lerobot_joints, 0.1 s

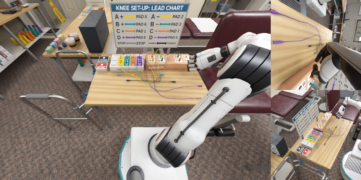R joints 44 27 81 5 111 136, 597 -267 131, 68 17 -71, -46 85 -25, 2, tips 24 49 154, 26 84 156, 9 61 105, -14 57 93, -30 55 84. Torso joints 329. Base. Head 0 54. Camera 14 155 625, 58 0 -81, 0 -100 0
{"j1.pos": 43.5, "j2.pos": 27.2, "j3.pos": 80.9, "j4.pos": 4.8, "j5.pos": 110.7, "j6.pos": 136.0, "grip.pos": 1, "thumb_x.pos": 24.5, "thumb_y.pos": 49.4, "thumb_z.pos": 154.2, "index_x.pos": 25.6, "index_y.pos": 84.2, "index_z.pos": 156.5, "middle_x.pos": 9.2, "middle_y.pos": 61.2, "middle_z.pos": 104.8, "ring_x.pos": -14.0, "ring_y.pos": 57.3, "ring_z.pos": 93.4, "little_x.pos": -30.4, "little_y.pos": 55.1, "little_z.pos": 84.5, "t1.pos": 328.6, "forward.pos": 0.0, "left.pos": 0.0, "turn_left.pos": 0.0, "pan.pos": 0.1, "tilt.pos": 54.5}

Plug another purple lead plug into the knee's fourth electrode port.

{"j1.pos": 41.9, "j2.pos": 27.0, "j3.pos": 78.2, "j4.pos": -6.0, "j5.pos": 114.7, "j6.pos": 134.9, "grip.pos": 1, "thumb_x.pos": 24.8, "thumb_y.pos": 48.8, "thumb_z.pos": 154.6, "index_x.pos": 24.9, "index_y.pos": 83.8, "index_z.pos": 156.3, "middle_x.pos": 9.1, "middle_y.pos": 61.4, "middle_z.pos": 105.1, "ring_x.pos": -14.1, "ring_y.pos": 57.4, "ring_z.pos": 93.8, "little_x.pos": -30.0, "little_y.pos": 55.2, "little_z.pos": 84.6, "t1.pos": 328.6, "forward.pos": 0.0, "left.pos": 0.0, "turn_left.pos": 0.0, "pan.pos": 0.0, "tilt.pos": 54.5}
